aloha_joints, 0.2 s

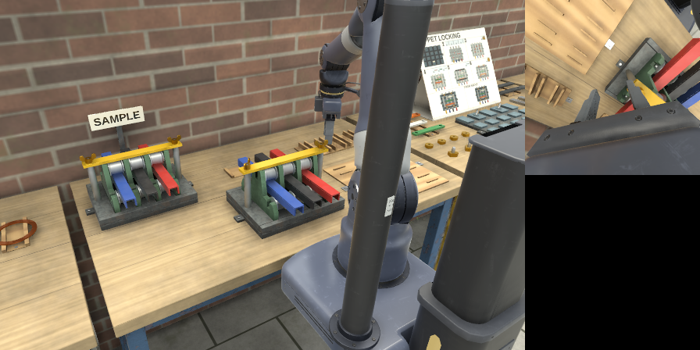R joints 24 21 94 0 64 -78, 423 -158 166, 0 1 -100, -81 58 0, 52. Torso joints 484. Base. Camera -390 533 633, 75 -44 -50, -50 -86 0
[0.414, 0.374, 1.648, 0.007, 1.117, -1.364, 0.47, 0.484, 0.000, 0.000, 0.000]

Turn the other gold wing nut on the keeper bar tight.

[0.404, 0.324, 1.716, 0.004, 1.101, -1.355, 0.47, 0.484, 0.000, 0.000, 0.000]
